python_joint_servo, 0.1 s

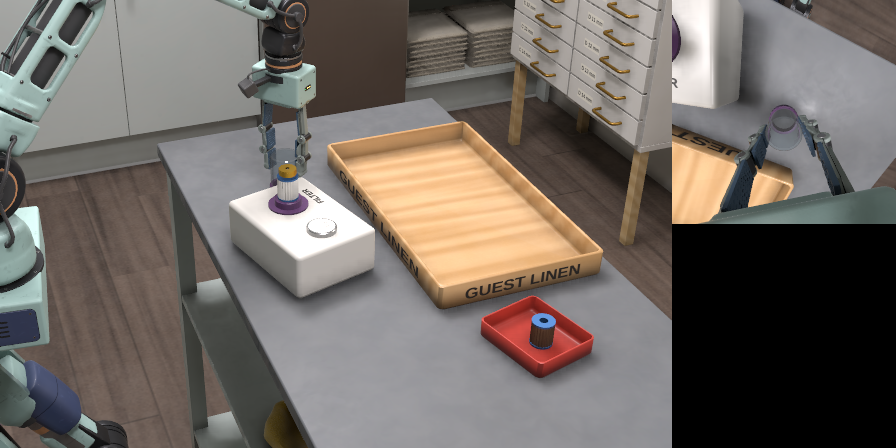R joints -32 39 -6 83 4 59 -20, 528 267 65, -1 0 -100, -71 70 0, 52. Torso joints 335. Base. Camera 191 -1383 974, 21 82 -53, 97 -25 0
arm.servo_j([-0.559, 0.677, -0.101, 1.447, 0.074, 1.031, -0.347])
arm.gripper.move(0.052)
torso.move(0.335)
base.move(0.000, 0.000, 0.000)

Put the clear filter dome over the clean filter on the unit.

arm.gripper.move(0.042)
